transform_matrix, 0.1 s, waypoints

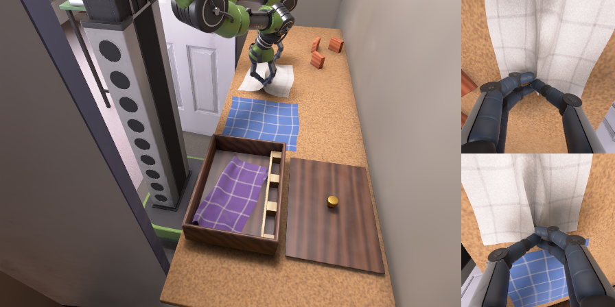R 299 158 864, 19 0 -98, 98 -3 19, 0, tips 0 -4 141, 12 4 144, -12 3 144. L 305 348 865, 20 -1 -98, -98 3 -20, 0, tips 0 -2 142, 12 -15 144, -12 -12 146. Base. Camera 354 -759 1451, -14 66 -74, 98 20 0
right matrix: 0.033 0.981 0.193 0.299 0.999 -0.034 0.000 0.158 0.007 0.193 -0.981 0.864; gripper: 0.000; thumb: 0.000 -0.004 0.141; index: 0.012 0.004 0.144; middle: -0.012 0.003 0.144
left matrix: -0.032 -0.980 0.197 0.305 -0.999 0.032 -0.006 0.348 0.000 -0.197 -0.980 0.865; gripper: 0.000; thumb: 0.000 -0.002 0.142; index: 0.012 -0.015 0.144; middle: -0.012 -0.012 0.146
base: 0.000 0.000 0.000

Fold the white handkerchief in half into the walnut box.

right matrix: 0.033 0.980 0.194 0.300 0.999 -0.033 -0.001 0.157 0.006 0.194 -0.981 0.865; thumb: 0.000 0.002 0.138; index: 0.012 -0.001 0.142; middle: -0.012 -0.003 0.142
left matrix: -0.031 -0.981 0.191 0.306 -1.000 0.031 -0.006 0.349 0.000 -0.191 -0.982 0.864; thumb: 0.000 -0.010 0.137; index: 0.012 -0.013 0.143; middle: -0.012 0.000 0.141
